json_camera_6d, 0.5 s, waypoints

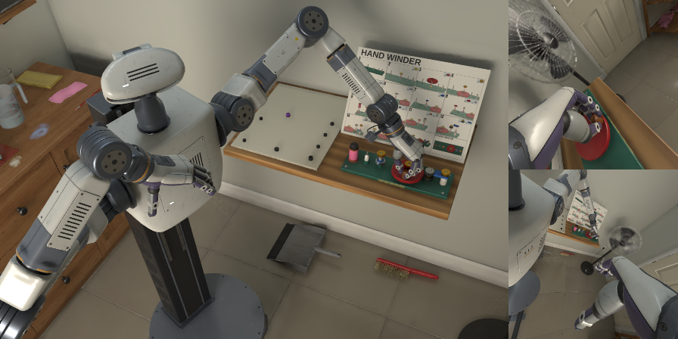R -152 56 1006, 8 71 70, 83 -44 35, 96, tips 15 -12 123, 21 106 124, 4 106 125, -13 107 122, -28 104 102. L 467 8 1551, 9 71 70, -79 -38 48, 7, tips 15 -35 123, 26 -55 125, 6 -57 125, -10 -43 56, -22 -42 51. Base. Camera 1186, -9 -71 -70
{"right": {"position": [-0.152, 0.056, 1.006], "rotation": [-0.559, -0.549, 0.621, 0.825, -0.444, 0.350], "gripper": 0.096, "thumb": [0.015, -0.012, 0.123], "index": [0.021, 0.106, 0.124], "middle": [0.004, 0.106, 0.125], "ring": [-0.013, 0.107, 0.122], "little": [-0.028, 0.104, 0.102]}, "left": {"position": [0.467, 0.008, 1.551], "rotation": [-0.607, 0.597, -0.524, -0.789, -0.377, 0.485], "gripper": 0.007, "thumb": [0.015, -0.035, 0.123], "index": [0.026, -0.055, 0.125], "middle": [0.006, -0.057, 0.125], "ring": [-0.010, -0.043, 0.056], "little": [-0.022, -0.042, 0.051]}, "base": [0.000, 0.000, 0.000]}

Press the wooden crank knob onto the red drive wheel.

{"right": {"position": [-0.152, 0.056, 1.006], "rotation": [-0.559, -0.549, 0.621, 0.825, -0.444, 0.349], "gripper": 0.096, "thumb": [0.015, -0.012, 0.123], "index": [0.021, 0.106, 0.124], "middle": [0.004, 0.106, 0.125], "ring": [-0.013, 0.107, 0.122], "little": [-0.028, 0.104, 0.102]}, "left": {"position": [0.467, 0.010, 1.552], "rotation": [-0.607, 0.597, -0.525, -0.789, -0.375, 0.486], "gripper": 0.000, "thumb": [0.019, -0.054, 0.116], "index": [0.021, -0.047, 0.121], "middle": [0.006, -0.046, 0.119], "ring": [-0.010, -0.043, 0.056], "little": [-0.021, -0.041, 0.052]}, "base": [0.000, 0.000, 0.000]}
